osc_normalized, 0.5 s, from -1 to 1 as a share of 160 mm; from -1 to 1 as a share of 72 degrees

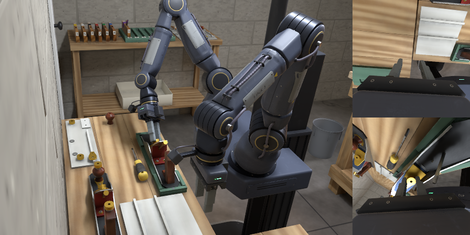R 352 -52 930, -1 71 -71, -71 -50 -50, 24. L 352 404 1030, 0 0 -100, 0 -100 0, 47. Base. Camera 651 1018 1612, -29 -83 -47, -95 30 6

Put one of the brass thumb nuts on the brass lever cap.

[-0.004, 0.004, 0.003, -0.011, 0.566, -0.568, 1.00, 0.000, 0.000, 0.000, 0.000, 0.000, 0.000, 0.14, 0.000, 0.000, 0.000]
